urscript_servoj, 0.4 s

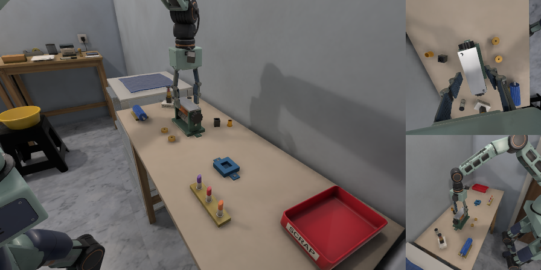R joints 20 44 33 84 -26 60 -50, 598 9 112, 0 0 -100, -93 37 0, 66. Torso joints 369. Base. Camera 94 -440 388, 68 50 -54, 60 -80 1
servoj([0.3554, 0.7721, 0.5745, 1.4610, -0.4543, 1.0405, -0.8762])
rq_move(133)
set_torso([0.369])
set_base([0.000, 0.000, 0.0000])

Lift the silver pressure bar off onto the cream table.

servoj([0.3557, 0.7707, 0.5746, 1.4625, -0.4547, 1.0392, -0.8757])
rq_move(190)
